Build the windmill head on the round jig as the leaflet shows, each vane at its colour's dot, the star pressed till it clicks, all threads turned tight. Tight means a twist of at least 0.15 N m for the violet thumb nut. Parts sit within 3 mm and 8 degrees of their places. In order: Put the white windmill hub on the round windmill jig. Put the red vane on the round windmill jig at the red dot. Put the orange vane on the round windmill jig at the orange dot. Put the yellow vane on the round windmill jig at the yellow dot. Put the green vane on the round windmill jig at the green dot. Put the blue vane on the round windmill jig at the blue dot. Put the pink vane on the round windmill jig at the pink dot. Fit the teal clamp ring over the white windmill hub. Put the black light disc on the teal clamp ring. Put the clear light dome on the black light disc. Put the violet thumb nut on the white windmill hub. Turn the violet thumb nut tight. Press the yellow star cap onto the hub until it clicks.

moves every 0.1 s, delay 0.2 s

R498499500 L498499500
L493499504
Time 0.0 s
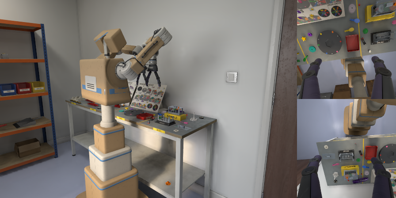C511 R508535610500600500438500578126t500426646i500574647e521455557 L485543682500600500562500422126t500575646i500426647e431463692

L485499510
L473499518
L462498526
L456498531
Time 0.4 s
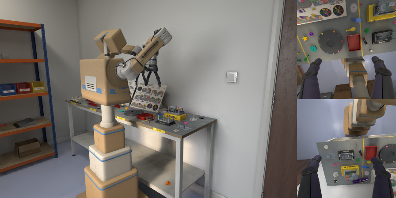C511 R508535610500600500438500578126t500426646i500574647e521455557 L482543684500600500562500422126t500575646i500426647e429462694

L456499532
L456499532
L457499531
L457499531e459497514
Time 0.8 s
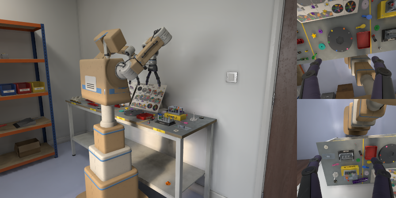C511 R508535611500600500438500578126t500426646i500574647e521455557 L465543697501600500562500422126t500575646i500426647e414461707

L456499531e458496509
L456498531e459500508
L456499531e461505509
L462499526
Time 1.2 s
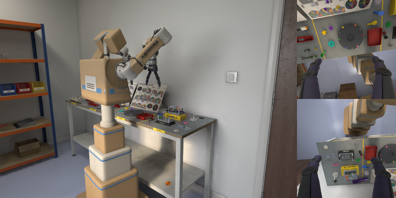C511 R508535611500600500438500578126t500426646i500574647e521455557 L448543711501600500562499422126t500575646i500426647e396461714

L470499520
R500499498 L483498512
L493498504
hold
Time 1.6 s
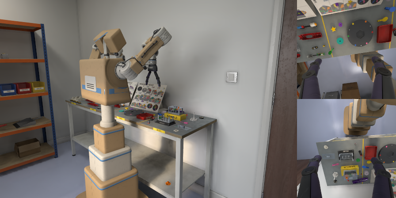C511 R508535611500600500438500578126t500426646i500574647e521455557 L434543722501600499562499422126t500575646i500426647e381463718

hold
hold
hold
hold
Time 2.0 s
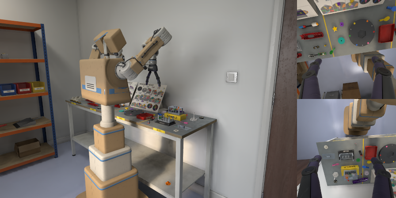C511 R508535611500600500438500578126t500426646i500574647e521455557 L433543722500600500562500422126t500575646i500426647e379464718

L499497498
hold
hold
hold
R500498499 L500498498
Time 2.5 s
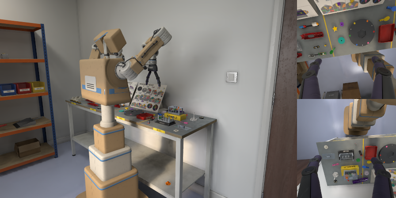C511 R508535611500600500438500578126t500426646i500574647e521455557 L433542722500600500562500422126t500575646i500426647e379464718

R500494499e508504505 L500493498e503503506
R499486498e515504509 L500485498e503501510
R499478499e516500510 L499477499e503491508
R499473499e509490508 L499472499e502480502
R499472498e502482505 L499471499e502476499
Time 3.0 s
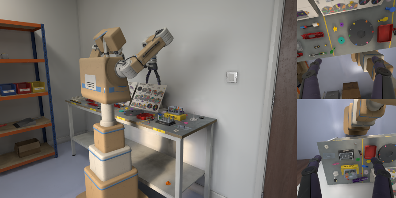C511 R508531611500600500438500578126t500426646i500574647e524456558 L433539722500600500562500422126t500575646i500426647e379464720

R499474498e500479502 L500474498e503476499
R500478498e500479502 L500478498e503478500
R500483499e502481502 L500482498e503480502
R500490499e502488502 L500490499e502488502
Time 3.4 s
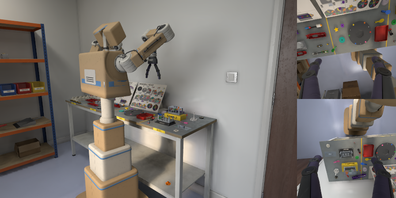C511 R508520611500600500438500578126t500426646i500574647e526450560 L433528722500600500562500422126t500575646i500426647e379455720

hold
hold
R499499498
hold
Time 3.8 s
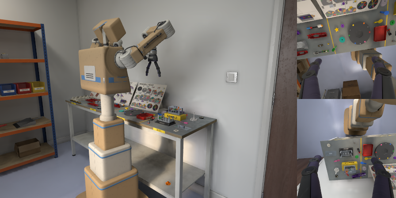C511 R508517611500600500438500578126t500426646i500574647e526445560 L433525722500600500562500422126t500575646i500426647e380450721

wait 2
R499500500501498501500
R498502503502496503500
R498504505504494506500
R497506508506492508500
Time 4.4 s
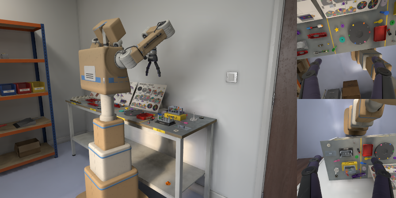C511 R508517611499600500437499578126t500426646i500574647e527445560 L433525722500600500562500422126t500575646i500426647e380450721

R498508510508490508500
R498509513510488510500e516523493
R499509514512487511500e518529491
R501510516515487511500e518532487
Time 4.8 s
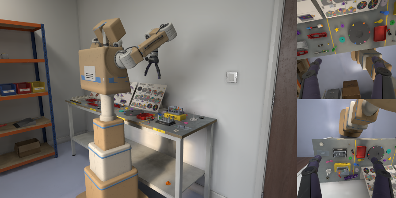C511 R507520614491599506431490571126t500426646i500574647e530450558 L433525722500600500562500422126t500575646i500426647e380450721

R504512517517487510500e517534484
R508512518520488510500e515537481 L499498498
R514513517522490508500e513540477
R521515516524492505500e511543472
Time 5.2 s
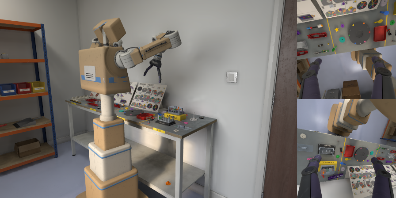C511 R507525622472593522422464551126t500426646i500574647e537462553 L433525722500600500562500422126t500575646i500426647e380450721

R528518512525494502500e507542468
R538522507526497498500e502541463
R546526500525500493500e498539460
R556532490523503487500e491537457
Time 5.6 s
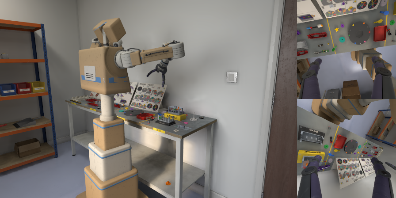C511 R514530629461582543420447529126t500426646i500574647e542479542 L433524722500600500562500422126t500575646i500426647e379450721

R563537478518507483500e486534456
R573543464513513480500e482527454
R580549448505522481500e479518455
R588553430496536487500e477512458
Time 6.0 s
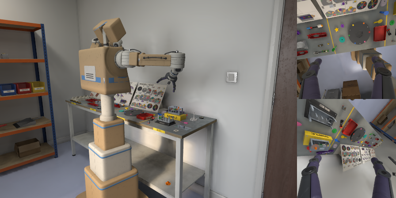C511 R538544627474567570412454512126t500426646i500574647e538494525 L433524722500600500562500422126t500575646i500426647e379450721

R591552416492554500500e479508467
R586545412495567510500e484505477
R572535419502570514500e490505487
R556525432508567512500e495510496
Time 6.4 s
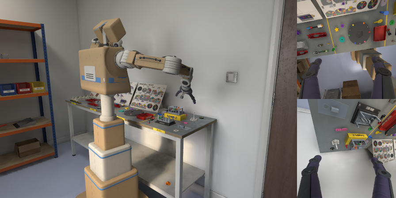C511 R574566600519570569422469554126t500426646i500574647e529499509 L433524722500600500562500422126t500575646i500426647e380450721

R548521439512567510500e498514502
R540520446515566506500e502521510
R533523452517568502500e504531518
R519525462515566498500e503542526
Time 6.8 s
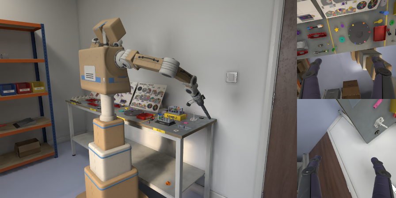C511 R601578569557573537502454589126t500425646i500574647e526502505 L433524722500600500562500422126t500575646i500426647e380450721

R503525469511562496500e499550531
R490518474505551497500e493548530
R483511473500541499500e489543526
R481502469496531502500e488534520
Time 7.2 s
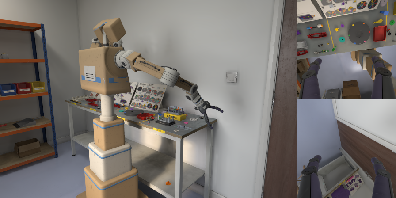C511 R611588550571570491566439544126t500425646i500574647e527517513 L433524722500600500562500422126t500575646i500426647e380450721

R482496467494525504500e488528515
R484491466494521506500e489522513
R485488467496518508500e491517512
R487485468499516510500e494514511
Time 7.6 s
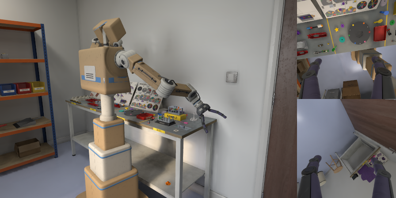C511 R604591537557570458580441510126t500425646i500574647e522531521 L433524722500600500562500422126t500575646i500426647e380450721

R489485471502514511500e496511512
R491485475506512511500e498508512
R491486479509510511500e500505512
R490489482512507511500e501504511
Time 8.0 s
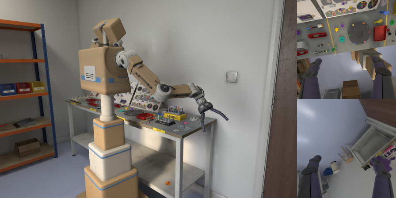C511 R598586523536576446588453493126t500425646i500574647e518538524 L433524722500600500562500422126t500575646i500426647e380450721

R488494485513505510500e502503511
R486498488514504510500e502503510
R485501491515503509500
R484503494515501508500
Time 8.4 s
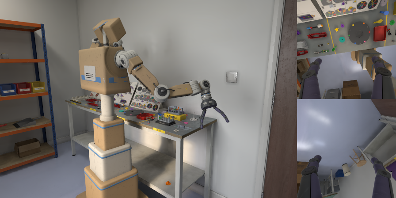C511 R595583516519587455592468478126t500425646i500574647e518540529 L433524722500600500562500422126t500575646i500426647e380450721

R484504497515500507500
R484505499514500506500
R486505501513500505500
R488505502511500503500
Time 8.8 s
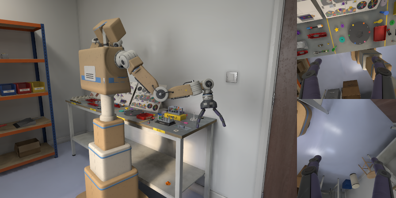C511 R588585513506597478595487470126t500425646i500574647e518541532 L433524722500600500562500422126t500575646i500426647e380450721

R489504502509499502500
R491502502507499502500
R493501502505500502500e499500500
R495500501503500501500
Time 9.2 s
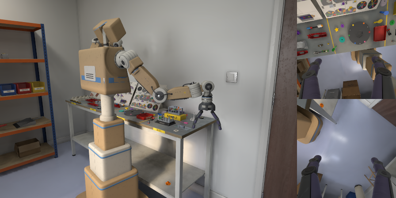C511 R583588514501600495595497469126t500425646i500574647e518542535 L433524722500600500562500422126t500575646i500426647e380450721

hold
hold
hold
hold
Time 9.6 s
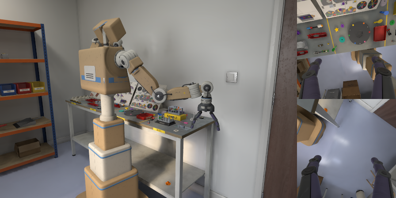C511 R581588515500600500595500470126t500425646i500574647e517543535 L433524722500600500562500422126t500575646i500426647e380450721

hold
R498497500
hold
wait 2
R498494500498500493500t500509500i500491500
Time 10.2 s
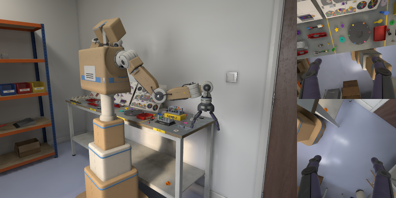C511 R581588515500600500595500470126t500425646i500574647e517543535 L433524722500600500562500422126t500575646i500426647e380450721

R497489500497500487500t500512500i500488500
R496484501497500488500t500511500i500489500
R497482501497500491500t500508499i500490499
R498484500498500494500t500507500i500489500
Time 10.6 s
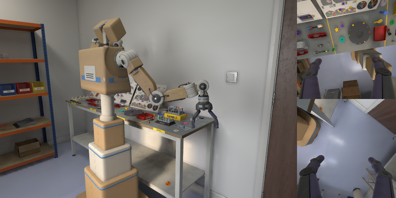C511 R581586515511599497595488470113t500435646i500564647e513546536 L433524722500600500562500422126t500575646i500426647e380450721

R499488500499500496500t500506500i500489500
R499492499499500497500t500506500i500488500
Rt500507500i500489500
Rt500507500i500489500
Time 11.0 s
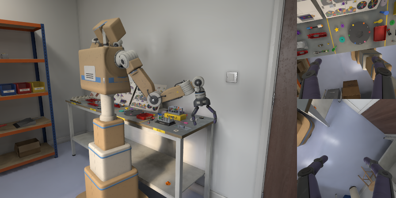C511 R581580515519598494593480470092t500444646i500552647e510549537 L433524722500600500562500422126t500575646i500426647e380450721

Rt500508500i500488500
Rt500508500i500488500
Rt500508500i500488500
R499498500t500508500i500488500
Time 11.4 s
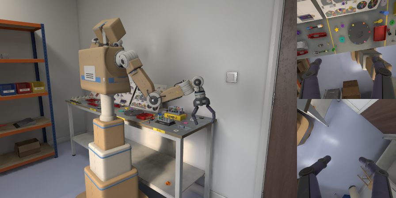C511 R581580515520598494593479471070t500452646i500539647e510549537 L433524722500600500562500422126t500575646i500426647e380450721

Rt500509500i500488500
Rt500512500i500494500 B500500501
Rt500512500i500494500 B499499505
Rt500512500 B497498511
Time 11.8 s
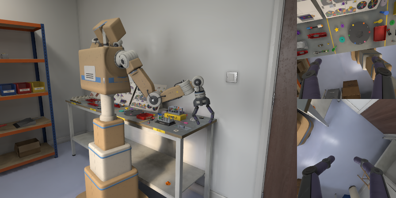C511 R581580515520598494593479471049t500461646i500527647e510549537 L433524722500600500562500422126t500575646i500426647e380450721

Rt500502499i500494498 B495496517
Rt500511496i500480493 B494494524
Rt500502499i500497499 B492493531
Rt500512498i500487496 B491492538
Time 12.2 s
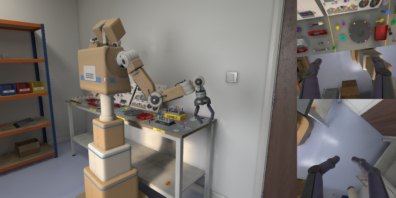C511 R583579519520598494594479474030t500474646i500520646e511549539 L428524721500600500565500424126t500575646i500426647e376450718

Rt500498502i500509503 B490490543
Rt500499502i500509503 B488488550
B486487555
B485486560
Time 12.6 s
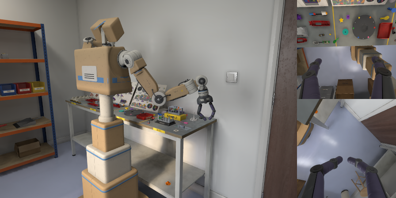C511 R591579533521598497597479485015t500481645i500512644e517549543 L414524715500600500573500432126t500575646i500426647e363450708

B484485566
B483484571
B482483574
B481481579
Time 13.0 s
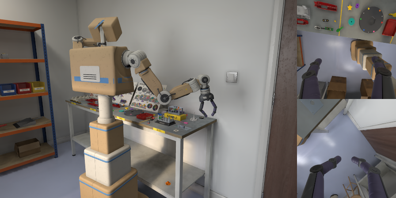C511 R599580555521598500598479502026t500478646i500521647e524549552 L393524703500600500584500446126t500575646i500426647e345450688

B481481581
B480481583
B479480586
B479479588
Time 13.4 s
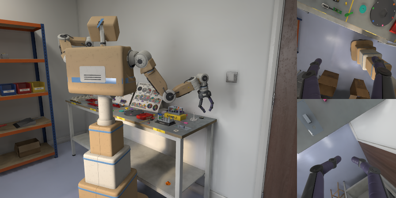C511 R604580586520598505595479524026t500478646i500521647e532549565 L370524683500600500594500466126t500575646i500426647e327450658

B479478590
B479478591
B479479590
B479479590
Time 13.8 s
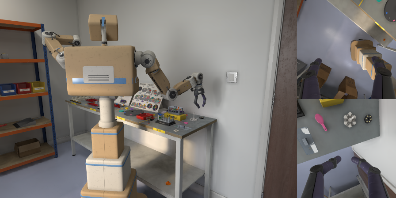C511 R602579620518598510586479547026t500478646i500521647e536549582 L350524656500600500600500491126t500575646i500426647e315450621

B479479588
B479479587
B479480585
B480481582
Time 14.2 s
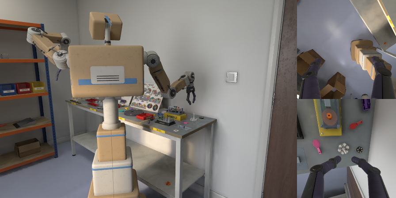C511 R590579653515598514571479567026t500478646i500521647e537549599 L338524623500600500599500517126t500575646i500426647e313450581

B481481581
B482482576
B482483573
B483484569
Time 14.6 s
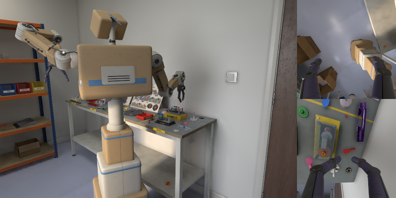C511 R573579679512598517553479582026t500478646i500521647e533549615 L334524592500600500592500539126t500575646i500426647e320450544

B485485564
B486486559
B487488552
B488489547
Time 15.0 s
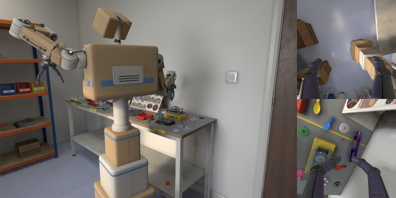C511 R554579697508598519536479591026t500478646i500521647e527549627 L337524566500600500583500556126t500575646i500426647e332450515

B490491541
B492492534
B493494528
B495495522
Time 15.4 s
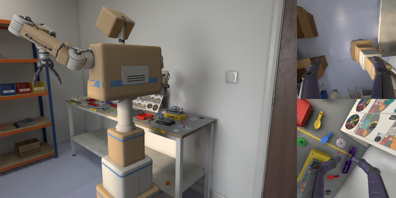C511 R540580708505598520524479595026t500478646i500521647e522549635 L341524549500600500575500566126t500575646i500426647e344450497

B496497516
B498498508
hold
hold
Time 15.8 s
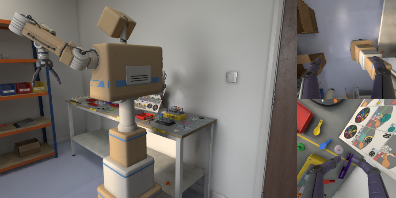C511 R533580712504598520519479596026t500478646i500521647e519549638 L344524541500600500571500571126t500575646i500426647e351450489

hold
hold
hold
R504497495507500499500
R509494489513500497500
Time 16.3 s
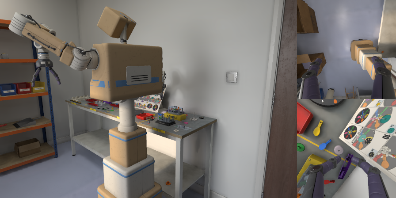C511 R533580712504598521519479596026t500478646i500521647e519549639 L344524541500600500571500571126t500575646i500426647e351450489

R516490481513500496500
R523487475509499496500
R530488470505499495500
R535491467503500494500
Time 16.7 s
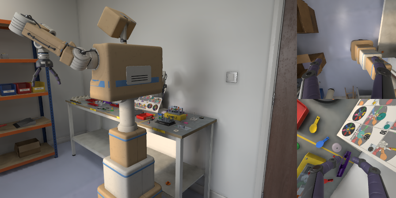C511 R536578708507594533518466592026t500478646i500521647e518554631 L344524541500600500571500571126t500575646i500426647e351450489

R539497463500500494500
R539502462496500494500
R538505463494500494500
R540506463494501495500
